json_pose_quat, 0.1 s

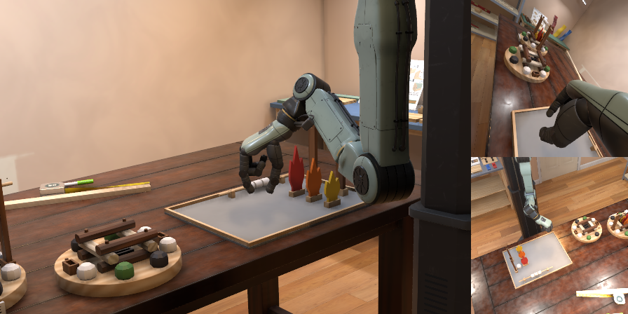R 438 -32 1041, 4 0 -100, 75 66 3, 13, tips 19 33 149, 21 79 150, 8 53 90, -13 48 80. Base. Camera -618 1059 1504, 70 -67 -25, -70 -71 -5
{"arm": {"position": [0.438, -0.032, 1.041], "rotation": [0.016, 0.410, 0.912, 0.009], "gripper": 0.013, "thumb": [0.019, 0.033, 0.149], "index": [0.021, 0.079, 0.150], "middle": [0.008, 0.053, 0.090], "ring": [-0.013, 0.048, 0.080]}, "base": [0.000, 0.000, 0.000]}

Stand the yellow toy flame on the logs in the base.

{"arm": {"position": [0.439, -0.083, 1.047], "rotation": [0.019, 0.480, 0.877, 0.002], "gripper": 0.008, "thumb": [0.020, 0.039, 0.147], "index": [0.022, 0.071, 0.148], "middle": [0.008, 0.053, 0.088], "ring": [-0.013, 0.048, 0.078]}}
